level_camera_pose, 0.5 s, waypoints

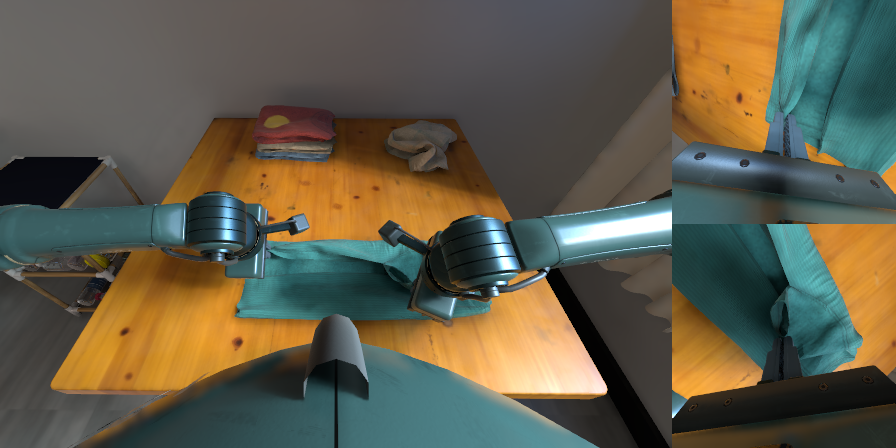R 141 421 236, 0 94 34, 39 -32 86, 3. L -136 423 314, 0 88 47, 0 47 -88, 4. Base. Head 0 48. Camera 1206, 0 74 67, 100 0 0
R535605309500594534539468586003 L466606328500588547500547412004 B500500500 E500500

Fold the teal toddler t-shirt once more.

R535605309500594534539468586022 L466606328500588548500548412022
